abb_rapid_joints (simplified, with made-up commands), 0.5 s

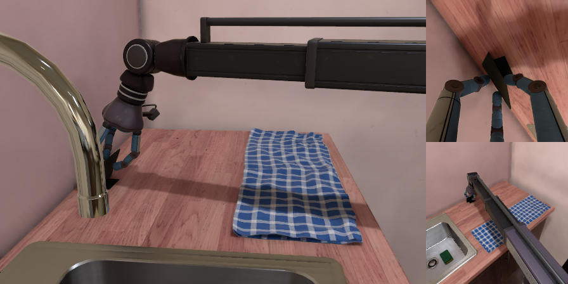R joints 63 205 205 6 -67 -136, 505 -831 60, 27 -31 -91, 34 92 -21, 29, tips 0 -23 146, 19 11 147, -19 11 147. Torso joints 715. Camera 896 -37 369, -63 -71 -30, -75 66 -1
MoveAbsJ [62.7,205.0,205.0,6.1,-66.8,-135.6], v10, fine, tool0;
g_MoveTo 29.0;
Set_thumb [0.0,-22.7,146.5];
Set_index [19.3,11.2,146.7];
Set_middle [-19.5,11.4,146.6];
Set_torso [714.7];

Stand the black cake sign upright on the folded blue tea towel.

g_MoveTo 12.1;
Set_thumb [0.0,-13.1,146.5];
Set_index [11.5,6.6,146.7];
Set_middle [-12.1,7.1,146.6];
